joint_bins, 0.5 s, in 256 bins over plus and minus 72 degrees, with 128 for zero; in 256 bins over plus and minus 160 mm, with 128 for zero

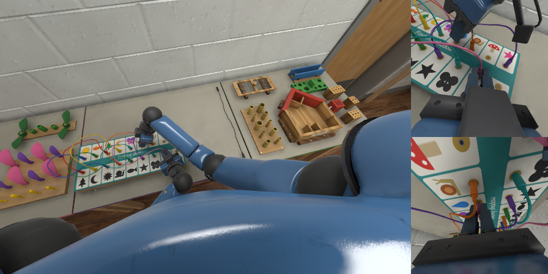R joints -40 28 76 23 -86 -50, 472 230 74, -2 50 -87, -100 -5 0, 11. L joints -51 -22 120 -57 -80 75, 396 121 71, 80 33 -50, 38 -92 0, 11. Torso joints 603. Base. Camera 91 -13 769, 45 -9 -89, -20 -98 0

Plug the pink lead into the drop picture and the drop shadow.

128 128 124 127 131 127 0 130 128 125 129 131 129 0 128 128 128 128
